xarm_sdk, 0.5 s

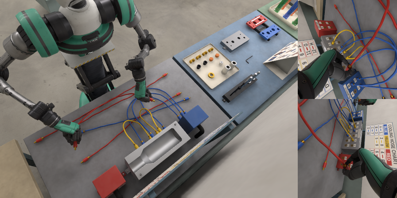R 425 -317 166, 60 -28 -75, 42 91 0, 5, tips 15 32 124, 16 59 125, 7 45 63, -10 43 56, -22 42 51. L 440 117 176, 49 51 -71, -39 85 35, 5, tips 15 -33 124, 16 -60 126, 6 -45 63, -10 -43 56, -22 -41 51. Base. Camera 752 -238 1068, -31 35 -89, 60 79 10
right.set_servo_cartesian([425.5, -317.5, 166.5, -179.7, 41.1, 155.5])
right.set_gripper_position(45)
right.move_thumb(15.4, 32.2, 124.0)
right.move_index(15.6, 59.3, 125.4)
right.move_middle(6.8, 45.3, 62.5)
right.move_ring(-9.8, 43.5, 55.7)
right.move_little(-21.9, 41.5, 51.1)
left.set_servo_cartesian([440.3, 117.3, 175.6, 153.9, 37.9, -172.5])
left.set_gripper_position(42)
left.move_thumb(14.6, -32.8, 124.2)
left.move_index(15.8, -59.8, 125.7)
left.move_middle(6.3, -45.2, 62.9)
left.move_ring(-10.0, -43.1, 55.8)
left.move_little(-21.7, -41.4, 50.6)
base.move(0.0, 0.0, 0.0)

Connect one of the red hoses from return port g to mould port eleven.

right.set_servo_cartesian([460.1, -284.1, 152.5, -180.1, 41.3, 166.4])
right.set_gripper_position(0)
right.move_thumb(17.3, 48.6, 119.0)
right.move_index(18.7, 43.2, 119.2)
right.move_middle(6.8, 45.4, 62.5)
right.move_ring(-9.9, 43.7, 55.5)
right.move_little(-21.2, 40.7, 51.9)
left.set_servo_cartesian([503.0, 5.4, 161.9, 169.5, 39.9, -176.4])
left.set_gripper_position(0)
left.move_thumb(16.4, -50.6, 118.2)
left.move_index(18.6, -41.8, 118.7)
left.move_middle(6.3, -45.3, 62.9)
left.move_ring(-10.1, -43.4, 55.7)
left.move_little(-20.9, -40.6, 51.2)
